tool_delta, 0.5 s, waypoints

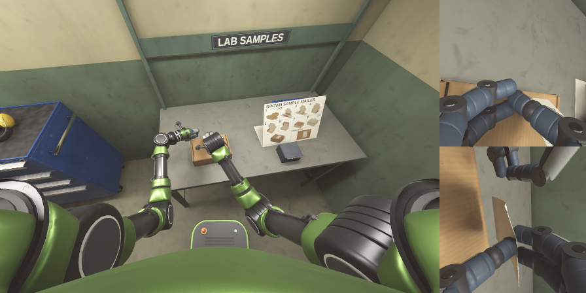R -61 696 496, -19 50 84, -12 -86 49, 0, tips 0 -3 144, 12 8 146, -12 7 146. L -146 732 550, 40 71 58, 79 -59 18, 0, tips 0 4 145, 12 -5 146, -12 -4 146. Base. Head 0 58. Camera 891, 0 85 53, 100 0 0

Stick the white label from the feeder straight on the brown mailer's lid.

R502478513499499499501t500519489i500477487m500479489 L500500500500500500501t500499500i500502499m500502499 B500500500
